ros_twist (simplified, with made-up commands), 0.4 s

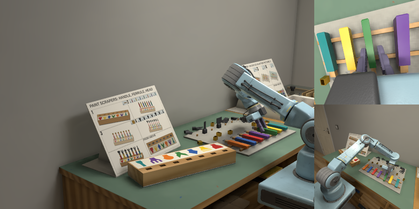R 443 -292 888, -57 -2 -82, -2 100 -1, 23. Base. Camera -519 1486 1526, 66 -70 -26, -73 -69 0

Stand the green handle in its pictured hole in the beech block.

twist: {linear: {x: -0.013, y: 0.001, z: -0.019}, angular: {x: 0.00, y: 0.00, z: 0.00}}
gripper: {position: 0.023}
cmd_vel: {linear: {x: 0.000, y: 0.000}, angular: {z: 0.000}}
